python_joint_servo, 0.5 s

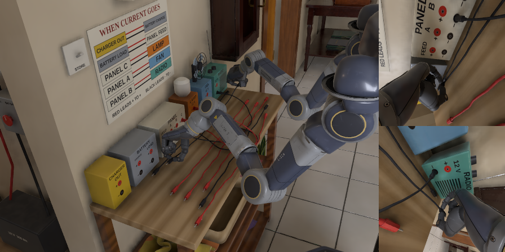R joints 10 38 23 70 -20 -57 -40, 597 -496 39, -3 -54 -84, 100 -5 0, 1, tips 17 35 106, 19 58 108, 6 45 62, -10 42 56, -22 41 51. L joints 2 38 -39 75 -20 -83 16, 602 134 38, 7 54 -84, -99 12 0, 1, tips 18 -35 106, 20 -57 108, 7 -45 63, -10 -42 56, -22 -42 51. Torso joints 554. Base. Camera 61 919 757, 43 -74 -52, -88 -46 -7
right.servo_j([0.180, 0.662, 0.401, 1.219, -0.341, -1.001, -0.706])
right.gripper.move(0.001)
right.move_thumb(0.017, 0.035, 0.106)
right.move_index(0.019, 0.058, 0.108)
right.move_middle(0.006, 0.045, 0.062)
right.move_ring(-0.010, 0.042, 0.056)
right.move_little(-0.022, 0.041, 0.051)
left.servo_j([0.031, 0.662, -0.681, 1.305, -0.341, -1.447, 0.276])
left.gripper.move(0.001)
left.move_thumb(0.018, -0.035, 0.106)
left.move_index(0.020, -0.057, 0.108)
left.move_middle(0.007, -0.045, 0.063)
left.move_ring(-0.010, -0.042, 0.056)
left.move_little(-0.022, -0.042, 0.051)
torso.move(0.554)
base.move(0.000, 0.000, 0.000)

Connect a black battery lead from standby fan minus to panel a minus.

right.servo_j([0.150, 0.600, 0.386, 1.315, -0.353, -1.017, -0.709])
right.gripper.move(0.000)
right.move_thumb(0.019, 0.044, 0.102)
right.move_index(0.020, 0.049, 0.103)
right.move_ring(-0.010, 0.044, 0.055)
right.move_little(-0.021, 0.041, 0.051)
left.servo_j([-0.043, 0.644, -0.706, 1.348, -0.415, -1.583, 0.347])
left.gripper.move(0.000)
left.move_thumb(0.018, -0.043, 0.102)
left.move_index(0.020, -0.049, 0.103)
left.move_ring(-0.011, -0.042, 0.056)
